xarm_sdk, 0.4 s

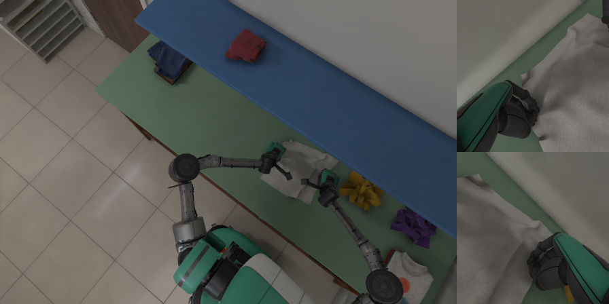R 633 -16 12, 1 -1 -100, 99 14 1, 0, tips 17 52 116, 20 58 123, 5 40 120, -13 53 122, -28 55 109. L 602 206 12, 1 0 -100, -100 -1 -1, 0, tips 17 -51 117, 22 -57 123, 5 -40 120, -13 -51 122, -28 -53 109. Base. Camera 219 193 1219, 21 17 -96, 60 -80 0
right.set_servo_cartesian([632.7, -15.6, 12.3, 179.6, 0.4, 98.1])
right.set_gripper_position(0)
right.move_thumb(16.6, 52.3, 115.9)
right.move_index(20.0, 58.1, 122.7)
right.move_middle(4.5, 39.9, 120.4)
right.move_ring(-12.5, 53.0, 121.6)
right.move_little(-27.6, 55.2, 109.4)
left.set_servo_cartesian([601.7, 205.9, 12.4, -179.2, 0.0, -89.6])
left.set_gripper_position(0)
left.move_thumb(16.6, -51.3, 117.0)
left.move_index(21.7, -56.5, 122.9)
left.move_middle(4.6, -39.6, 120.2)
left.move_ring(-12.6, -51.0, 121.7)
left.move_little(-27.8, -53.1, 109.4)
base.move(0.0, 0.0, 0.0)

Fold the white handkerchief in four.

right.set_servo_cartesian([633.3, -15.7, 11.3, 179.6, 0.4, 98.0])
right.move_thumb(19.7, 69.6, 107.1)
right.move_index(20.1, 41.4, 116.9)
right.move_middle(5.5, 35.9, 119.4)
right.move_ring(-12.6, 47.9, 121.7)
right.move_little(-27.5, 49.8, 109.4)
left.set_servo_cartesian([601.8, 205.4, 11.9, -179.4, 0.0, -89.7])
left.move_thumb(15.2, -44.1, 124.4)
left.move_index(21.2, -53.8, 124.8)
left.move_middle(3.6, -46.7, 125.5)
left.move_ring(-12.5, -47.2, 121.7)
left.move_little(-27.8, -49.1, 109.4)
base.move(0.1, 0.0, 0.0)
